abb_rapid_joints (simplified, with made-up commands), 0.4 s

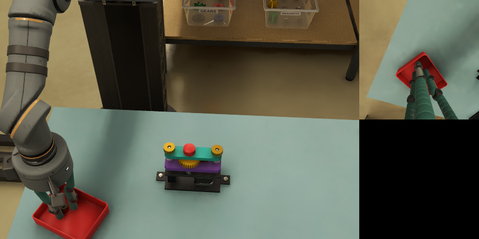R joints -7 7 67 60 -17 63 89, 700 14 19, -1 0 -100, -96 28 1, 24. Torso joints 816. Base. Camera 1155 320 857, -65 -7 -76, -8 100 -2
MoveAbsJ [-6.6,7.1,66.8,59.7,-17.0,63.0,88.8], v10, fine, tool0;
g_MoveTo 24.0;
Set_torso [816.5];
Set_base [0.0,0.0,0.0];

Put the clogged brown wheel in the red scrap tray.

MoveAbsJ [-6.6,7.0,64.9,60.3,-17.5,64.7,88.3], v40, fine, tool0;
g_MoveTo 24.3;
Set_base [0.0,0.2,0.0];
